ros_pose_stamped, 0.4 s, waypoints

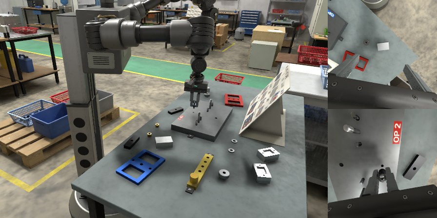R 482 -113 927, -1 0 -100, -97 23 0, 17. L 586 271 1124, 0 0 -100, 0 100 0, 110. Base. Camera 309 -1200 1422, 2 90 -44, 100 0 3
right_pose: {position: {x: 0.4824, y: -0.1129, z: 0.9273}, orientation: {x: 0.621, y: -0.784, z: 0.000, w: 0.003}}
right_gripper: {position: 0.0172}
left_pose: {position: {x: 0.5856, y: 0.2715, z: 1.1243}, orientation: {x: 0.000, y: -1.000, z: 0.000, w: 0.000}}
left_gripper: {position: 0.1100}
base: {forward: 0.0000, left: 0.0000, turn_left: 0.000}

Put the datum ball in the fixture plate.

right_pose: {position: {x: 0.4824, y: -0.1143, z: 0.9152}, orientation: {x: 0.621, y: -0.784, z: 0.000, w: 0.000}}
right_gripper: {position: 0.0155}
left_pose: {position: {x: 0.5852, y: 0.2711, z: 1.1246}, orientation: {x: 0.000, y: -1.000, z: 0.000, w: 0.000}}
base: {forward: 0.0001, left: 0.0000, turn_left: 0.000}
